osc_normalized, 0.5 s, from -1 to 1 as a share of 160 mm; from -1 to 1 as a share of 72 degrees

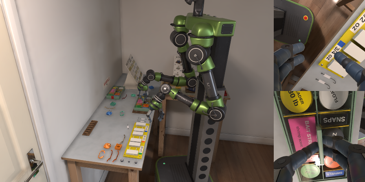R 346 -240 66, -5 1 -100, -96 26 5, 2, tips 0 -8 144, 12 11 146, -12 11 145. L 301 140 98, 0 0 -100, 97 25 0, 52, tips 0 35 145, 12 -34 147, -12 -34 147. Base. Camera 509 1356 893, -6 -90 -42, -100 7 -1

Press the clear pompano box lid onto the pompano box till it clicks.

[0.006, -0.005, 0.083, 0.000, 0.000, 0.000, 1.00, 0.000, 0.000, 0.000, 0.000, 0.000, 0.000, 0.000, 0.000, 0.000, 0.004, -0.001, -0.001, 0.000, 0.000, 0.000, 0.17, 0.000, 0.000, 0.000, 0.000, 0.000, 0.000, 0.000, 0.000, 0.000, 0.000, 0.000, 0.000]
